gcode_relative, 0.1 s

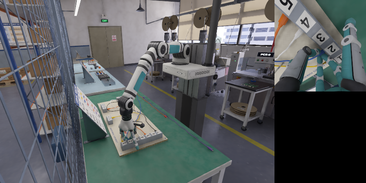R 658 275 842, 0 0 -100, 99 -13 0, 6, tips 0 -11 145, 98 -32 141, 5 9 145, -8 9 145, -90 -29 145. Base. Camera 884 985 1443, -36 -86 -36, -92 40 -4

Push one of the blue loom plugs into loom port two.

G91 G1 X0.0 Y0.0 Z0.0 A0.0 B0.0 C0.0 S0.0
M100 (thumb) 0.0 -11.8 10.9
M100 (middle) 5.4 8.8 8.9
M100 (ring) -6.2 7.9 9.5
